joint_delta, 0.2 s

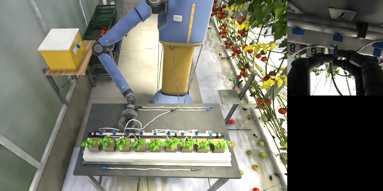R joints 54 50 -110 92 54 -33 -29, 887 -351 875, 99 5 -15, -6 99 -10, 3, tips 0 -16 159, 15 15 161, -15 5 160. Torso joints 857. Base. Camera 1507 -84 2056, -63 -13 -77, -15 99 -4

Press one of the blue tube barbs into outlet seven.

R500500500500500500500497t500503498i500495498m500497498 B500500500
